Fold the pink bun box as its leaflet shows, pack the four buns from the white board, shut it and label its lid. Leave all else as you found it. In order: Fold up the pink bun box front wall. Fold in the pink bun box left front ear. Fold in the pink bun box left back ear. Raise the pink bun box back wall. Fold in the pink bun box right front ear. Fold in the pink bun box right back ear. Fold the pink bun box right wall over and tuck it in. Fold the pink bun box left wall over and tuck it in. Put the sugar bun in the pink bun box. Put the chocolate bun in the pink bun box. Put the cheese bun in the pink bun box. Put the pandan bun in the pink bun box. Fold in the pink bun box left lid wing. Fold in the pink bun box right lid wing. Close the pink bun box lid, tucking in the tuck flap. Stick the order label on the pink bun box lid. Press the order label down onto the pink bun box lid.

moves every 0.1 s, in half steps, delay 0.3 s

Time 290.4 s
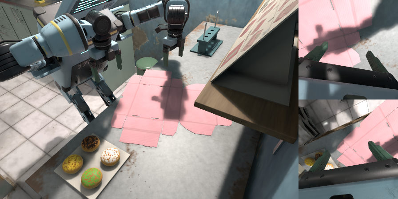C543 R453618420499600500567501574110e389574380 L525626459501600499567500574110e529585536

hold
B498498506
B494495521
B490490539
B487487550
B487487549
B490490537
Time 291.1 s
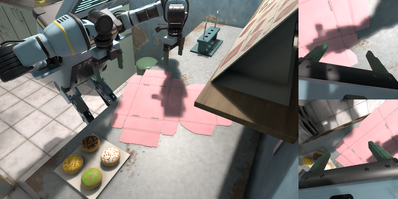C543 R456618423499600500563501578110e394574379 L525627467500600500562500578110e524585544

B495495517
hold
hold
hold
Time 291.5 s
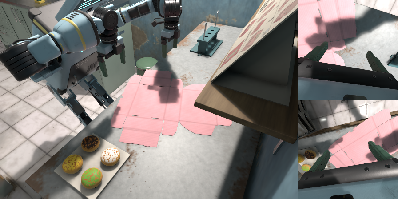C543 R458617430499600499554501584110e402574380 L523626481501600499553500585110e514585558

hold
hold
hold
hold
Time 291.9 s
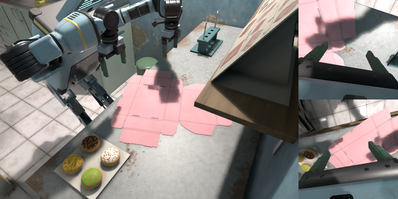C543 R458617430499600499554501584110e402574380 L523626481501600500554500584110e514585557

hold
R501502504504502501500
R504504511508506500500
R507504518513510499500
R508504522516514499500e498502498
R511506527520518500500e498502498
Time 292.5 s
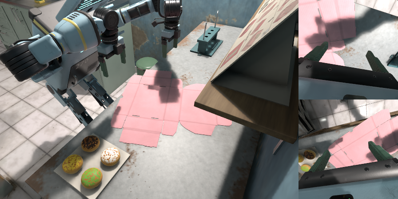C543 R459618431499600501555499583110e402575380 L523626481501600500554500584110e514585557

R512506531524522501500e499508496
R515504538528526502500e501514494
R520500541532530503500e499512494
R524496544536534505500e499512494
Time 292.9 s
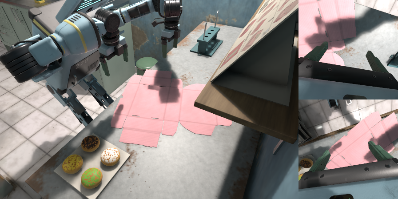C543 R461619436501599514564488576110e402576379 L523626481501600500554500584110e514585557

R525494546542538507500e498516491
R531488547545542509500e498516491
R538480545549546512500e500518492
R543474540550550516500e498522489
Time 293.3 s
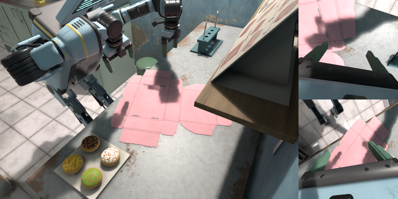C543 R465619445504592538581474553110e402579378 L523626481501600500554500584110e514585557

R550470535553554519500e496522489
R558464526557556522500e498520491
R564460515562558527500e496524489
R571458500565560530500e494524489
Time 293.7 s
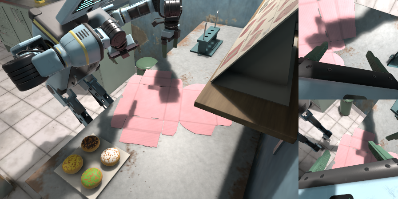C543 R474614454515574565595472511110e402583376 L523626481501600500554500584110e514585557

R579458486567562532500e496526489
R584460468568564537500e496522491
R586464448572564537500e496524491
R588474430576564538500
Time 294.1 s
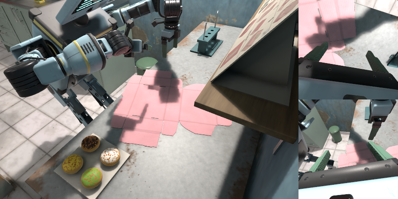C543 R488606457536545582592499460110e401588374 L523626481501600500554500584110e514585557

R588484410578566539500
R583498395578566539500
R573512386582564539500
R560526390588560541500
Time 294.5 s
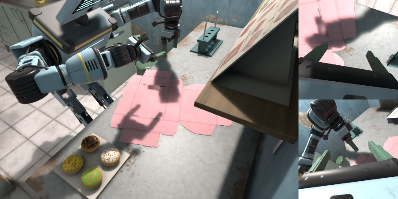C543 R507599444566516573557552437110e400593372 L523626481501600500554500584110e514585557

R546536407595556542500
R532542425597552543500
R519550430593550542500
R509560428590552541500
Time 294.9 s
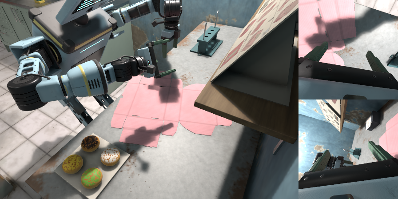C543 R522603421591504541510595470110e400599370 L523626481501600500554500584110e514585557

R498574430588554541500
R486584440581552541500
R474590448575552542500
R465584452567552540500
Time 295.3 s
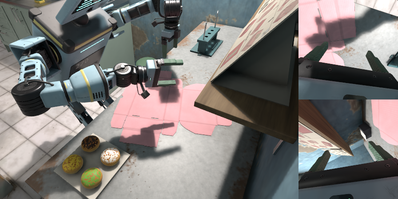C543 R525615405598516508482589541110e400604370 L523626481501600500554500584110e514585557

R457570452560552537500
R451554449550552535500
R449540451541550531500
R448530457535548528500
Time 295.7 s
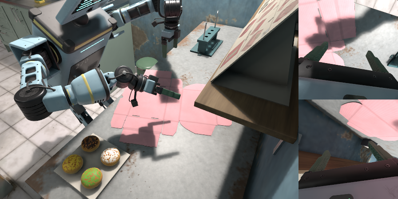C543 R519633394588546488487547587110e400608370 L523626481501600500554500584110e514585557

R448526465531544527500
R449522471530540525500e498502500
R449520479526536522500e493508496
R450518486522532521500
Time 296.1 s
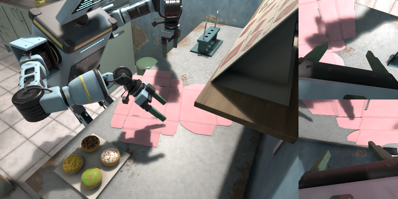C543 R508642384568569477515518597110e398608369 L523626481501600500554500584110e514585557

R455514491518526520500
R463506492515522517500
R466508495513520515500
R472506496510516512500
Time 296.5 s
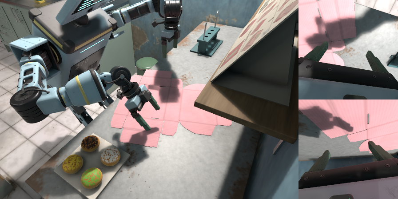C543 R497646380549583476538504592110e397608368 L523627481501600500554500584110e514585557

R478504498506512509500
R484502499505508507500
R492500500503506505500
R496500499
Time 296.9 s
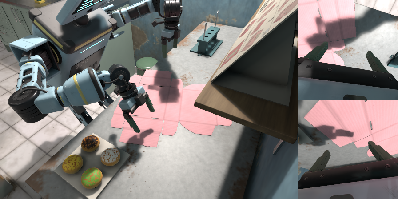C543 R490647379537590478550500586110e396608368 L523626481501600500554500584110e514585557

R500500500500500500500
hold
hold
L484512497495508495500
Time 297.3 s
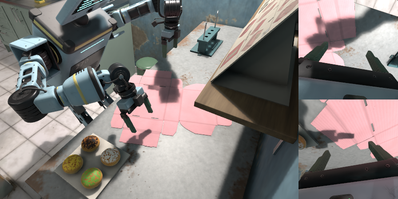C543 R488647378534591478554500584110e396607368 L523626481501600500554500584110e514585557

L469526492490518490500
L456538487486524487500
L448542485484528487500
L446546485483528484500
L446546485483530484500e503514517
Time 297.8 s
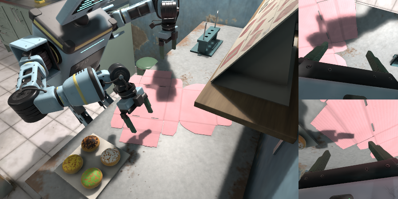C543 R488647378534591478553500585110e396607368 L519630479505600494561501579110e514587560

L446546485483530484500
L446544485483530484500
L454540486486524487500
R500500500 L466528489490518490500
